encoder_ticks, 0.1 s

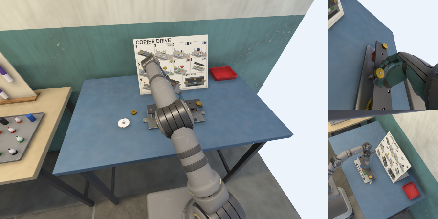R joints -25 49 -26 52 -11 103 122, 532 14 75, 0 0 -100, -49 -87 0, 32, tips 12 17 104, 20 61 105, 5 62 105. Torso joints 441. Base. Head -9 47. Camera 19 146 574, 68 -11 -73, -16 -99 0
1763,2602,1748,2644,1919,3219,3433,32,12,17,104,20,61,105,5,62,105,441,0,0,2048,1943,2579

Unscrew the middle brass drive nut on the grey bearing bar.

1761,2598,1748,2653,1914,3212,3428,26,12,21,104,20,58,105,5,58,105,441,0,0,2048,1943,2579
